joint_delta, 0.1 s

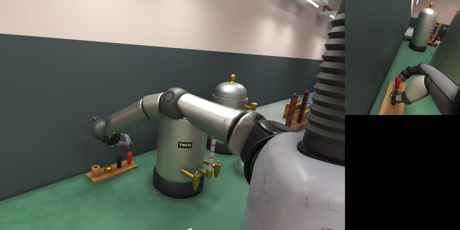R joints 104 37 28 53 85 74 -11, 563 -512 111, 40 -45 -80, -75 -66 0, 36, tips 13 15 105, 20 63 106, 6 64 105, -9 34 55. Torso joints 695. Base. Camera 194 276 525, 18 -94 -29, -97 -21 7

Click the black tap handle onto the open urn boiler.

R483496502489502492504501t500500500i500501500m500501500 B500500500
